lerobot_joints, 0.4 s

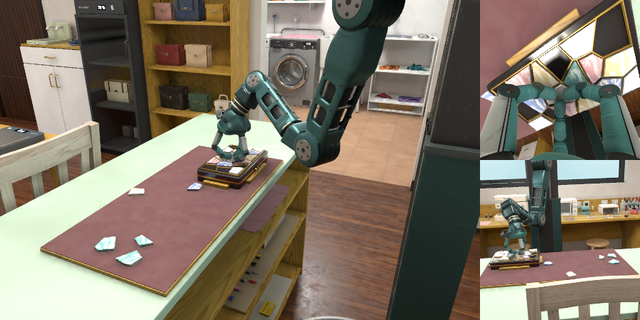R joints 30 11 112 34 -97 132, 436 -135 55, 1 -1 -100, -87 -49 -1, 12, tips 0 -15 135, 12 7 135, -12 7 135. Torso joints 649. Base. Camera -40 799 506, 40 -83 -40, -90 -44 0
{"j1.pos": 29.8, "j2.pos": 10.7, "j3.pos": 111.8, "j4.pos": 33.7, "j5.pos": -97.0, "j6.pos": 132.5, "grip.pos": 8, "thumb_x.pos": 0.0, "thumb_y.pos": -14.9, "thumb_z.pos": 135.4, "index_x.pos": 12.1, "index_y.pos": 7.0, "index_z.pos": 135.1, "middle_x.pos": -11.8, "middle_y.pos": 6.8, "middle_z.pos": 135.0, "t1.pos": 648.6, "forward.pos": 0.0, "left.pos": 0.0, "turn_left.pos": 0.0}

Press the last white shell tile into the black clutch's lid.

{"j1.pos": 29.9, "j2.pos": 10.0, "j3.pos": 110.2, "j4.pos": 33.6, "j5.pos": -96.0, "j6.pos": 131.6, "grip.pos": 7, "thumb_x.pos": 0.0, "thumb_y.pos": -13.6, "thumb_z.pos": 134.9, "index_x.pos": 10.2, "index_y.pos": 6.0, "index_z.pos": 134.7, "middle_x.pos": -9.8, "middle_y.pos": 5.8, "middle_z.pos": 134.5, "t1.pos": 647.7, "forward.pos": 0.0, "left.pos": 0.0, "turn_left.pos": 0.0}
